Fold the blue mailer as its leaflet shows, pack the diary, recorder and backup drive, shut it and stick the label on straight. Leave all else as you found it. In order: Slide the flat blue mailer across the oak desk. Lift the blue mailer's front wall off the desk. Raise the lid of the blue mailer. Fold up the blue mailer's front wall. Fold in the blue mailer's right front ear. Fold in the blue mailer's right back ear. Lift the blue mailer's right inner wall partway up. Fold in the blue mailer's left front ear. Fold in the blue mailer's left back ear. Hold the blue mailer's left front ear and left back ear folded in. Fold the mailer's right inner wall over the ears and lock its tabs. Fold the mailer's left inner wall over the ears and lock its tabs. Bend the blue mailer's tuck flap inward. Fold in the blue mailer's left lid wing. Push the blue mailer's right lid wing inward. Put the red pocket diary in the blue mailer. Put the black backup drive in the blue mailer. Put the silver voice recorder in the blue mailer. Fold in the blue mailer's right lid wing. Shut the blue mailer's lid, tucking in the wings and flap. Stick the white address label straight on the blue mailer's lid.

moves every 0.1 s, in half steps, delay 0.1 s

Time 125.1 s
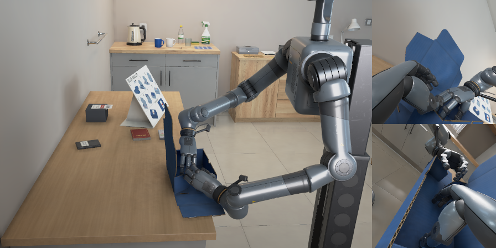C520 R511679601494600499503499400080t517497623i528592625m506594625r483594621e577613678 L518661568481508598589543514025t521471623i526430624m506430624r485430621e626632522

Rt500506501
L494504498500500500500
Rt499506501i500503500
Rt499507501
hold
R499530504t499508501 L494504498500500500500t497504500
hold
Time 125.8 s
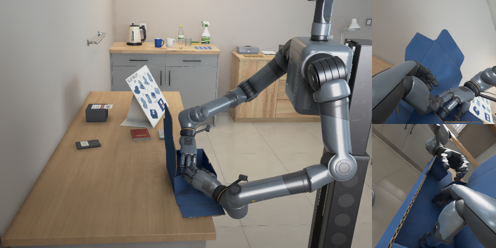C520 R511679601494600499503500400080t517497623i528593625m506594625r483594621e577613679 L518661568481508598589543513027t520473623i526430624m506430624r485430621e626632521

L496504499
Rt499508501
Rt499509501 Li500499500m500499500
Ri500503501m500499500 L498510499t498510502i501493502m500493502r499493501
L501512498t498521502i502482503m500480502r498480502
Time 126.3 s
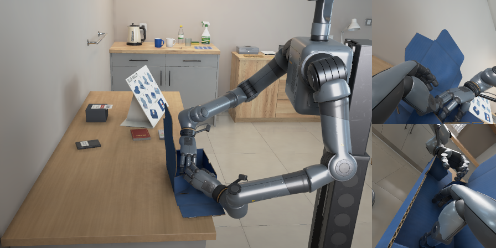C520 R511679601494600500503500400080t517498624i528593625m506595625r483594621e577613679 L518661568482508598589543513028t519474623i526430624m506430624r485429621e626632521

Rt499509500i500503500 L502510497502496497500t498532500i503472500m500471500r497471500
Rt500506500i500501499 L504506493502496494500t497529498i502479499m500477499r498476499
Rt500509501i500497500m500498500 L505498489501494491500t495527495i501487498m500486498r498483497
Rt500513501i500494500m500497500 L504490486501494491500t493525493i501494499r499493499
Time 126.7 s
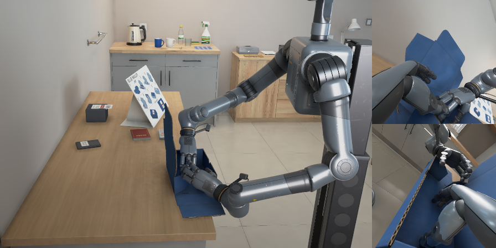C520 R511679602495600499503500400079t517499623i528594625m506594625r483594621e577613679 L518660568480508598590541515075t522494626i528403626m506402625r483402622e627631521

Rt500510501i500495500m500498500 L500480486499494490500t494520493r500499500
Rt500508501i500497500 L495470482495494490500t496512495
Rt500507501m500501500 L496472473488498490500
Rt500506501i500498500 L497480465478502490500t500499501
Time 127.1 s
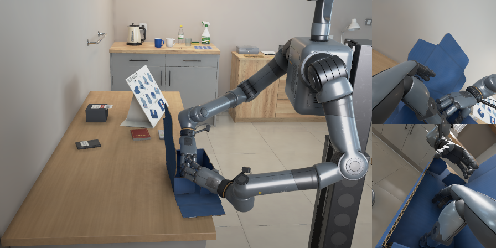C520 R511679601495600499503500400078t517497623i528593624m506591624r483594621e577613679 L519656565477511597592534518096t515518619i529398625m506397624r482396621e633628517

Rt500505501i500499500m500502500 L497490457469504492500t502492504
Rt500505501 L496494455467504493500t502490504e496450411
Rt500505501i500500501 L498498456465506491500t502492503e490442410
Rt500505501 L498498456465506491500e485434414
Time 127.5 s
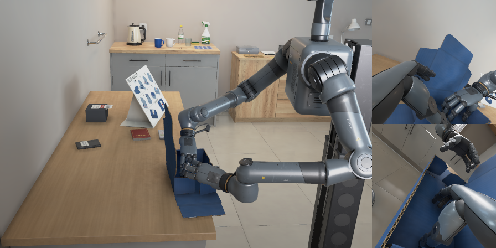C520 R511679601494600499503499400079t517496623i528592624m506592624r483594621e577613678 L520653556480532592595531510096t516513622i529398625m506397624r482397621e635620500

L497498457464506493500
Ri500501500m500501500 L497502460467504493500
Rt500504500 L496506473471502493500
L494510484476500494500e460424445
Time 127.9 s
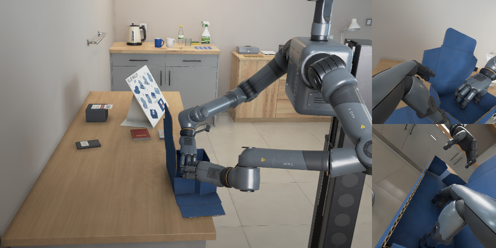C520 R511679601495600499503499400079t517497623i528592625m506593624r483594621e577613679 L521653547486554583596527499096t517509623i529398625m506397624r482397621e630604482

L493512486480498494500e466440461
L495508497482498495500e498486492
L496510502477494495500e543558540
L496518499471490493500e562594574
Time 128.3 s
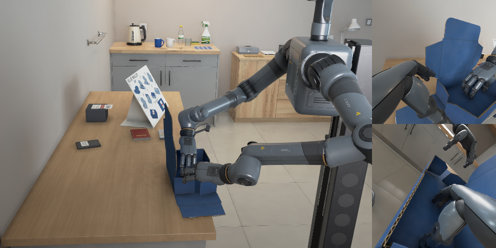C520 R511679601495600499503499400080t517497623i528593625m506594624r483594621e577613679 L521656542488569572597522495095t517509623i529398625m506397624r482397621e624593474

L493524493466486490500
L490524493466488490500
L490526493465488491500
L491526496465488491500
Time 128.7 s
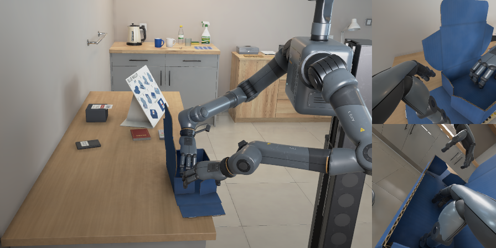C520 R511679601494600499503499400080t517497623i528593625m506594624r483594621e577613678 L521659542488583555599515498095t517509623i529398625m506397624r482397621e634610489

L491524499466488490500
L493524500466488490500
L492526502466486490500
L491528506470484487500
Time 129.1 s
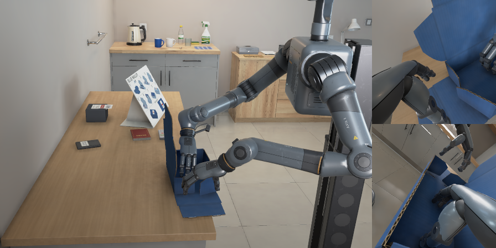C520 R511679601494600499503499400080t517497623i528593625m506594624r483594621e577613678 L520664541491595531600508504095t517509623i529398625m506397624r482397621e633620499

L491526513474478488500
L493526517478476490500
L493522517482478491500
L493518514486484493500
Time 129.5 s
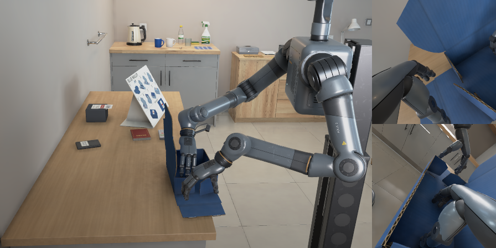C520 R511679601495600499503499400080t517497623i528593625m506594624r483594621e577613678 L519670542496600507598502519095t517509623i529398625m506397624r482397621e628627510

L493512507492492495500
L494508501497496498500
hold
hold
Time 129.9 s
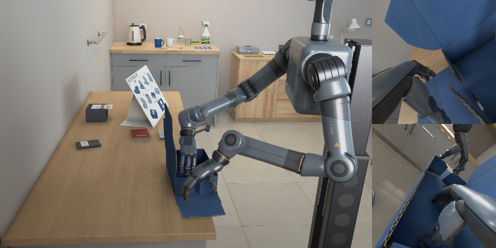C520 R511679601495600499503499400080t517497623i528593625m506594624r483594621e577613678 L519672544499600500596501527095t517509623i529398625m506397624r482397621e625630515

L494502501
L493502510
L494504524
L490504544e481510518
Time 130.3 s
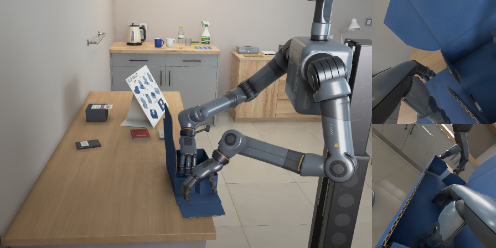C520 R511679601495600499503499400080t517497623i528593625m506594624r483594621e577613678 L519672546499600500596501527095t517509623i529398625m506397624r482397621e625630516

L488504562e474514526
L487502568e471514534
L486504565e473512535
L487504553501500498500
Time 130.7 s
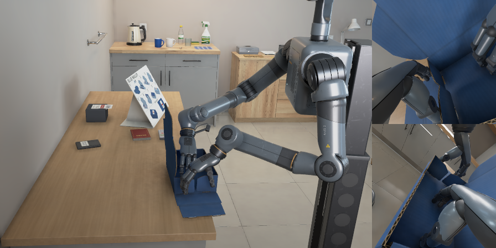C520 R511679601495600499503499400080t517497623i528593625m506594624r483594621e577613679 L518672559499600500596501527095t516509623i529398625m506397624r482397621e621633521

L489504543
L491502528
L494502513t502502500
hold
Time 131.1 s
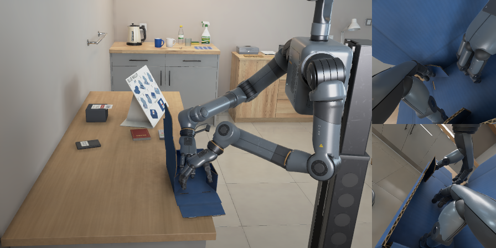C520 R511679601495600499503499400080t517497623i528593625m506594624r483594621e577613679 L516672566499600500596501527094t516508623i529398625m506397624r482397621e617634526

hold
Lt501502499i500498499
hold
hold
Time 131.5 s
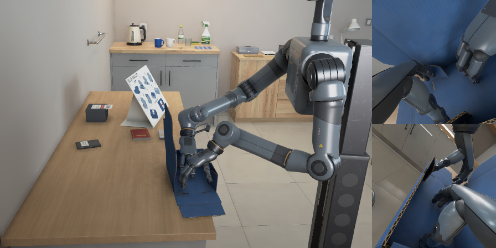C520 R511679601495600499503499400080t517497623i528593625m506594624r483594621e577613679 L516672566499600500596501527094t517509623i528399625m506397624r482397621e616634526

hold
Li501495498
L496504495t500506498i501490496m500496500r500496500
L497502486t500507498i501489496
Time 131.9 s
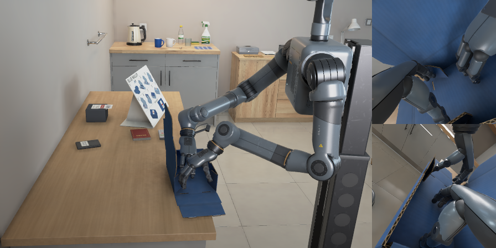C520 R511679601495600499503499400080t517497623i528593625m506594624r483594621e577613679 L516672566499600500596501527094t518509623i528401626m506397624r482397621e616634526

L501502469t499507498i501488496
L504500450t499505498i501491496
L504500436499504497500i501494497
L503498437499514497500t499503499i500499500
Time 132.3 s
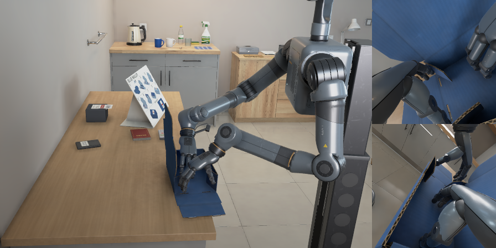C520 R511679601495600499503499400080t517497623i528593625m506594624r483594621e577613679 L518671559500600500596500527096t517515621i530389621m506393624r482393621e619633523

L501498448499522497500t499499500i500504502
L496500462501530496500t500497501i499505502
L493500471500534493500i500504502
L493500474500536493500t500498501i500502501e486474438
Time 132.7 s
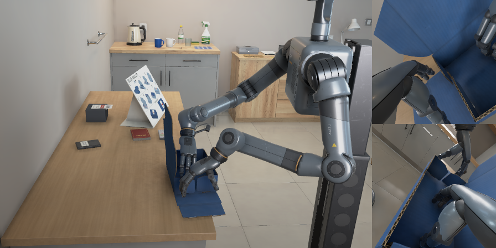C520 R511679601494600499503499400080t517497623i528593625m506594624r483594621e577613679 L519671548502600500600498509096t517514621i529393623m506393624r482393621e622630513

L493500474499536494500e486470438
L493500474499538494500
L495500478502536494500
L501500484501536496500
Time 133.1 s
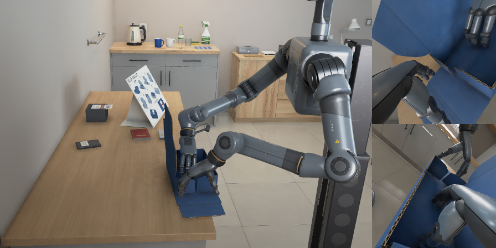C520 R511679601495600499503499400080t517497623i528593625m506594624r483594621e577613679 L518670543506600498599494484096t517514622i529394623m506393624r482393621e619623500

L506500487499536497500
L513502492499536497500
L515502495501538498500
L514500497501538498500
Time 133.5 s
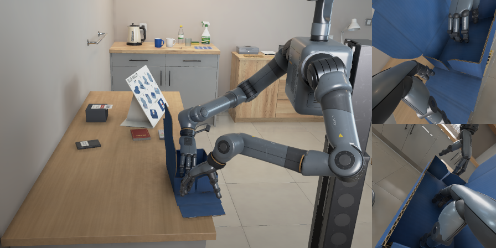C520 R511679601495600499503499400080t517497623i528593625m506594624r483594621e577613679 L521670540507600496589492455096t517513622i529394623m506393624r482393621e617616490

L512500496500536500500
L509500497500536500500
L509502497501536498500
L507502497501536498500
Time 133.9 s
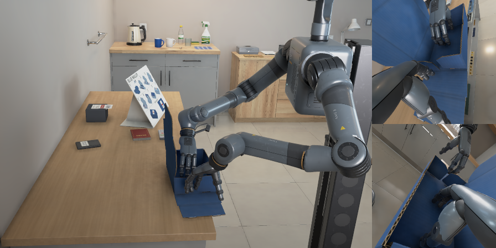C520 R511679601494600499503499400080t517497623i528593625m506594624r483594621e577613679 L525669540506600494575492434096t517513622i529394623m506393624r482393621e615608482

L505500496499536497500
L504500498500536500500
L505502496502534501500
L511502490508530503500
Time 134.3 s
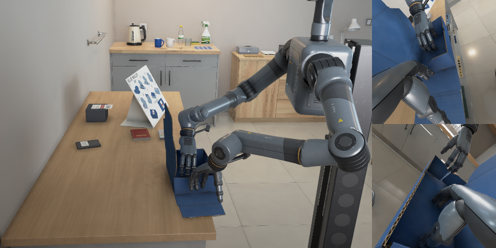C520 R511679601495600499503499400080t517497623i528593625m506594624r483594621e577613679 L527669539504600493554492416096t517513622i529394623m506393624r482393621e611600477

L518502483514524507500
L525502476523518513500e544474488
L529504471527512513500
L530506469529510514500
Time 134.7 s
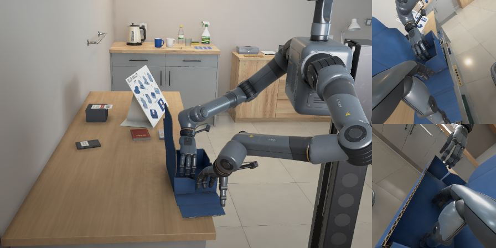C520 R511679601495600499503499400080t517497623i528593625m506594624r483594621e577613679 L532669536497600503537504407096t517513622i529394623m506393624r482393621e614594474

L530506469531510515500
L530506469531510515500
L525504476526508512500
L510504488514506507500
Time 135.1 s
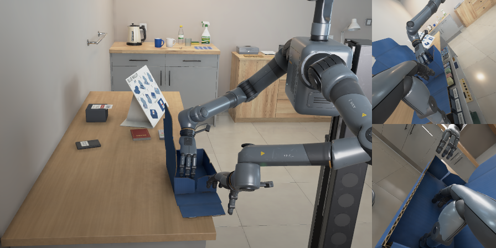C520 R511679601495600499503499400080t517497623i528593625m506594624r483594621e577613678 L540669530485595529528532409096t517513622i529394623m506393624r482393621e627595476

hold
L494504501
hold
L504508498504498501500
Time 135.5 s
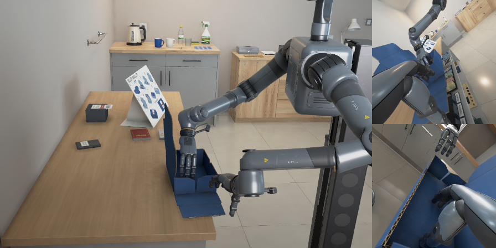C520 R511679601495600499503499400080t517497623i528593625m506594624r483594621e577613678 L541669529483593533525536410096t517513622i529394623m506393624r482393621e630597478

L525520490513498509500
L546534485523494515500
L564550487526488519500
L566564491524482518500e567536565
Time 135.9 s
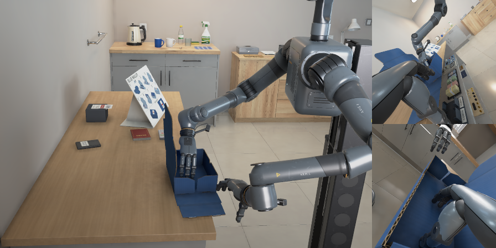C520 R511679601495600499503499400080t517497623i528593625m506594624r483594621e577613679 L548673528474586543525549416096t517513622i529394623m506393624r482393621e638601483

L561572494522480517500e548538565
L544578498519484515500
L521590501516486513500
L493588507511488509500
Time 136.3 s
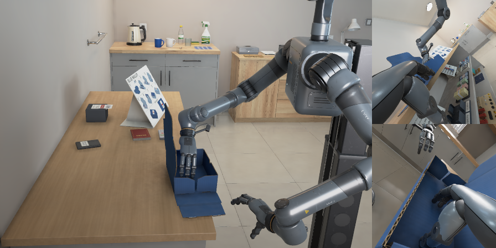C520 R511679601494600499503499400080t517497623i528593625m506594624r483594621e577613678 L560688527457574551527565429096t517513622i529394623m506393624r482393621e648610497

L472570510507492504500
L460542507503496502500
L452512504
L455482504499502497500e484498485
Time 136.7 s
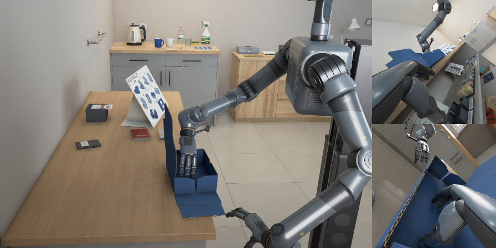C520 R511679601495600499503499400080t517497623i528593625m506594624r483594621e577613679 L554700529451569553528570434096t517513622i529394623m506393624r482393621e639621505

L467456502498506496500e503482473
L478436500498512496500e512472467
L483428501496520495500e504468457
L483430501494528491500e489466447
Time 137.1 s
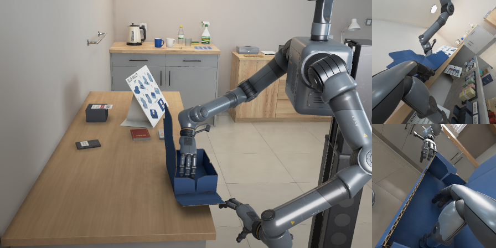C520 R511679601494600499503499400080t517497623i528593625m506594624r483594621e577613678 L549690530456571555525568431096t517513622i529394623m506393624r482393622e638618500

L482440502492532490500r500499499e475468448
L481450504489532488500e462470452
L480458506488530485500e455472456
L476462504488530485500
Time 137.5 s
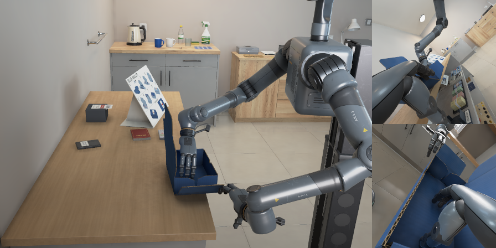C520 R511679601495600499503499400080t517497623i528593625m506594624r483594621e577613679 L546677530475578557513561422096t517513622i529394623m506393624r482394621e634611489

L469462504488532485500r500498499
L456464505490530486500
L439466506492528487500r500497499
L426472507498522489500r500498500
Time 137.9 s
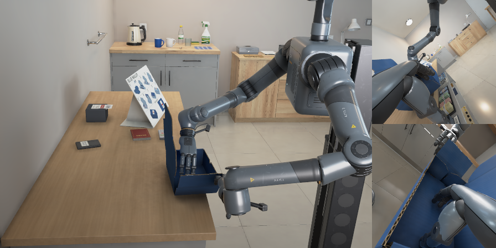C520 R511679601494600499503499400080t517497623i528593625m506594624r483594621e577613679 L540669531496584554500554416096t517513622i529394623m506394624r482393621e620607482

L418476508504512493500m500499500r500500501
L422482513509500497500
L436488521513488502500
L451490530514478507500e498516513
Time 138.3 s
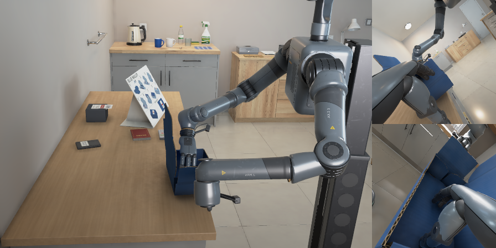C520 R511679601495600499503499400080t517497623i528593625m506594624r483594621e577613679 L525664533503582557497557418096t517513622i529394623m506393624r482394622e602609484

L470490535513472509500r500499499
L483490534513472509500
L490490529512474508500r500498499
L493492522508482505500r500499500
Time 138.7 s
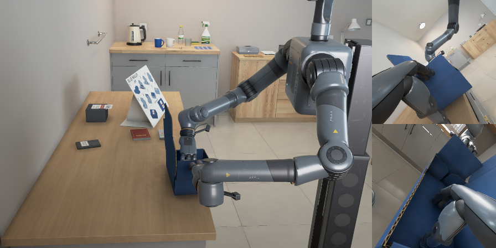C520 R511679601494600499503499400080t517497623i528593625m506594624r483594621e577613679 L519661541486576564508565425096t517513622i529394624m506394625r482393621e605613487

L495498511503492502500
Lr500501500
hold
hold
L493502503t500495501i500504501m500505500r500504500
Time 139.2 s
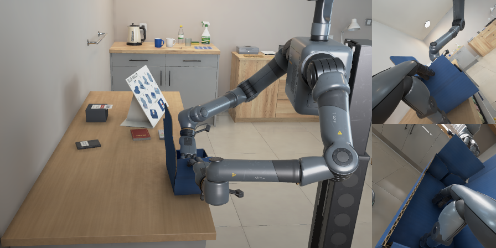C520 R511679601494600499503499400080t517497623i528593625m506594624r483594621e577613679 L519660543481574565511567427096t517513622i529394624m506393625r482393621e610614488

L493500507t500495502r500505500
L493500514498500499500t500495502i500504501m500505500r500505500
L491498521t500492501i499506500m500505500r500505500
L492496523498502499500m500505500r500505500
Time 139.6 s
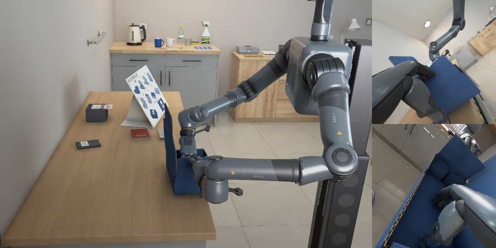C520 R511679601494600499503499400080t517497623i528593625m506594624r483594621e577613679 L519659545481574564511567427094t517509623i529399625m506398624r482398621e610614488

L492496523t500497500i500504500m500505500r500505500
L491498525497502501500i500504500m500505500r500505500
L490498527496500499500i500504500m500505500r501505500
L490500527i500504500m500505500r500505500
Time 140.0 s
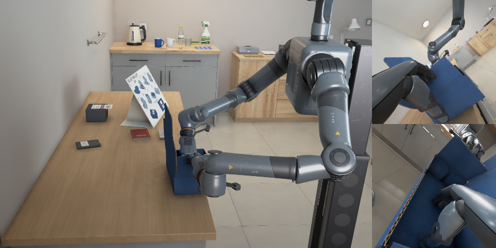C520 R511679601494600499503499400080t517497623i528593625m506594624r483594621e577613679 L518658550482575563510566425080t517503625i528407625m506405624r483405621e609615488

L491504528497500498500t500506499i500504500m500505500r501506500
L490506529494500498500i500504500m500505500r500505500e489496498
L490506529491500499500i500504499m500505500r500505500e489494495
L490508527487500498500i500504500m500505500r500505500e488492492
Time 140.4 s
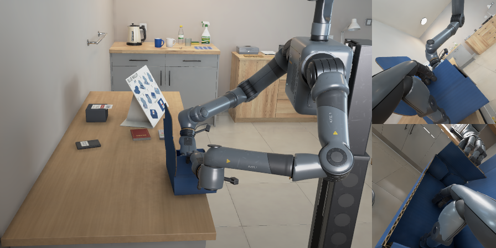C520 R511679601494600499503499400080t517497623i528593625m506594624r483594621e577613678 L517658556482578560511563423079t517508623i527415625m506411624r484412621e607614488

L490512527483500496500i500505500m500505500r500505500e485488490
L490514527479498496500i499505500m500505500r500505500
L490516527476498496500i500505500m500505500r500505500
L492520523472500496500i500505500m500505500r500505500
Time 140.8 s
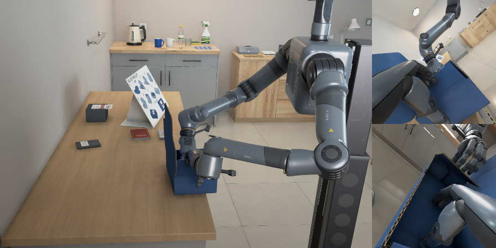C520 R511679601494600499503499400080t517497623i528593625m506594624r483594621e577613678 L516660561484585549512551415072t517509623i526422624m506418624r484418621e604612486

L494522520468500494500i500504500m500505500r500505500
L493524517466500494500i500504500m500505500r500505500
L493524514463500495500i500504500m500505500r500505500
L495524511464500496500i500504500m500505500r500505500
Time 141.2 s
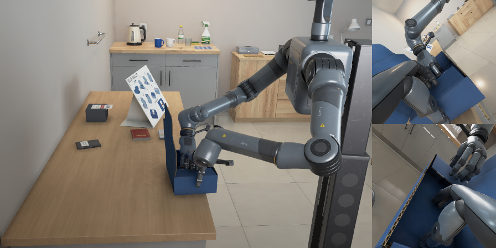C520 R511679601494600499503499400080t517497623i528593625m506594624r483594621e577613678 L516664565487595527513529405066t517509623i526427624m506424624r485425621e597607484

L495524508466500494500i500504500m500505500r500505500
L494526506467500495500i500498500m500505500r500505500
L495526504470500495500m500505500r500505500
L497526498476498496500m500505500r500505500
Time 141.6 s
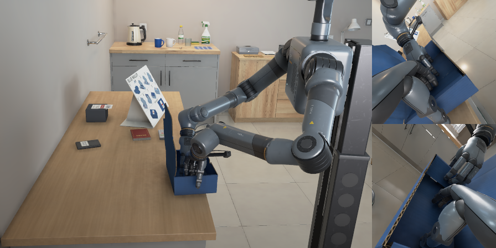C520 R511679601494600499503499400080t517497623i528593625m506594624r483594621e577613678 L516669566491600503514504401063t517509623i526429624m506430624r485431621e589606485

L496524495482498498500t500491502i500504500m500501500
L497524493491500499500
L497522491
L498522489504500498500
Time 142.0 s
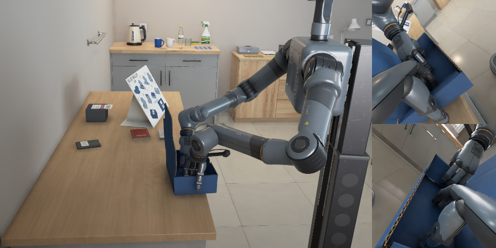C520 R511679601494600499503500400080t517497623i528593625m506594624r483594621e577613678 L516672565492599492515493401055t517502625i526431624m506432624r486435621e586607487

L497518486507498497500t500498500i500502500m500501500r500501500
L497514486508498498500
L496512488510498499500
L497510491t500499500i500502500m500501500
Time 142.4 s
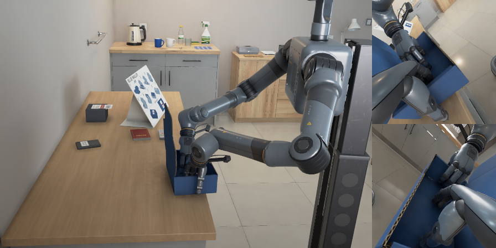C520 R511679601494600499503500400080t517497623i528593625m506594624r483594621e577613678 L517676562493600497515498401050t517499625i525432624m506432624r486435621e588607486

L497508491t500498500m500502500
L495506492t500497500i500504499m500502499
L495502492t500496500m500503499
L495500492t500495500i500506499m500504499
